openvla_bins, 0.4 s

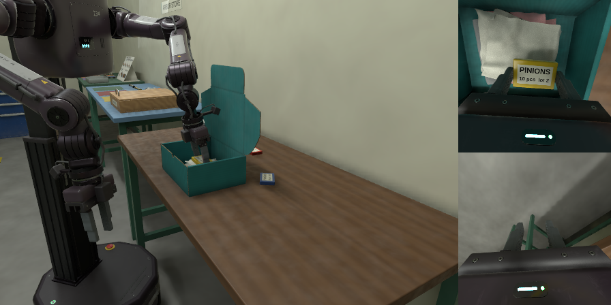R -295 179 713, 12 96 24, 27 -27 93, 40. L -92 20 1046, 17 90 41, 46 30 -84, 75. Base. Camera 446, 0 -94 -33

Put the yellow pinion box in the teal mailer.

128 128 128 128 128 128 92 131 148 134 128 128 128 162 128 128 128
